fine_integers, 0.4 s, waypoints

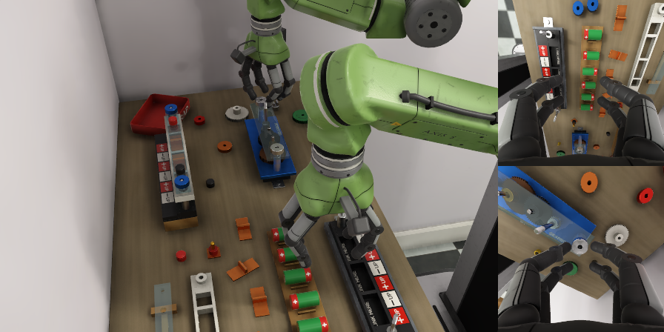R 411 -307 92, 0 0 -100, 58 -81 0, 28, tips 18 -22 146, 18 22 147, -18 21 146, -18 -21 146. L 421 166 150, -1 0 -100, 100 1 -1, 56, tips 18 36 147, 18 -36 147, -18 -36 147, -18 36 147. Base. Camera 587 585 683, -11 -74 -66, -98 17 -3
41060,-30715,9182,29895,9601,31,2790,1848,-2166,14643,1842,2224,14682,-1842,2111,14622,-1842,-2119,14623,42092,16553,15044,-22129,-22260,79,5562,1842,3573,14666,1842,-3589,14685,-1842,-3588,14686,-1842,3593,14684,0,0,0

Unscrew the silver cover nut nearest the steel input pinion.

41061,-30647,9162,30101,8951,19,2488,1848,-1966,14643,1842,1924,14682,-1842,1967,14626,-1842,-1974,14627,42096,16560,15045,-22129,-22261,84,5630,1842,3638,14686,1842,-3644,14690,-1842,-3643,14690,-1842,3648,14689,1,-8,0
